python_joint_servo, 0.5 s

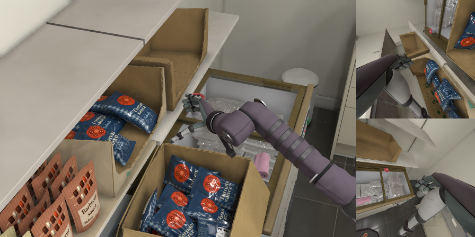R joints -67 30 2 39 -45 107 46, 405 82 415, 0 0 -100, 100 0 0, 114, tips 15 -24 137, 21 109 141, 4 109 141, -13 110 136, -28 111 118. L joints -38 -55 -46 99 -41 44 -95, 334 747 178, 60 67 -44, -75 66 -2, 114, tips 15 39 129, 21 -124 132, 4 -123 132, -12 -124 128, -30 -125 109. Torso joints 588. Camera -784 1245 1133, 73 -32 -61, -41 -91 -1
right.servo_j([-1.169, 0.526, 0.030, 0.679, -0.779, 1.873, 0.809])
right.gripper.move(0.114)
right.move_thumb(0.015, -0.024, 0.137)
right.move_index(0.021, 0.109, 0.141)
right.move_middle(0.004, 0.109, 0.141)
right.move_ring(-0.013, 0.110, 0.136)
right.move_little(-0.028, 0.111, 0.118)
left.servo_j([-0.663, -0.962, -0.799, 1.725, -0.712, 0.773, -1.654])
left.gripper.move(0.114)
left.move_thumb(0.015, 0.039, 0.129)
left.move_index(0.021, -0.124, 0.132)
left.move_middle(0.004, -0.123, 0.132)
left.move_ring(-0.012, -0.124, 0.128)
left.move_little(-0.030, -0.125, 0.109)
torso.move(0.588)

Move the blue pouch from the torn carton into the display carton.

finish()
